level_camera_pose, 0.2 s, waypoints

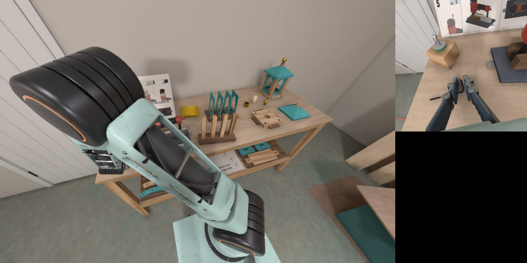R -379 593 396, -35 71 61, 87 0 50, 16. Base. Camera 616, 0 72 69, 100 0 0
R405648349465571561587500550016 B500500500

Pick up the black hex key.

R405649349
